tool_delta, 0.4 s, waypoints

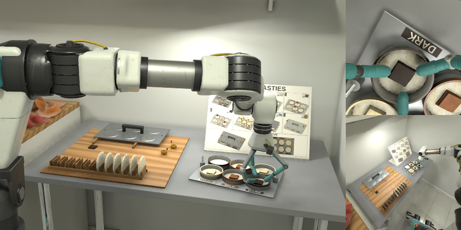R 300 657 1175, 0 100 0, -92 0 39, 39, tips 0 -25 167, 23 13 167, -23 13 168. Base. Camera 1421, 0 32 95, 100 -1 0

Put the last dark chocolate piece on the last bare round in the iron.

R501501490500500500503t500497501i502502500m498502500 B500500500
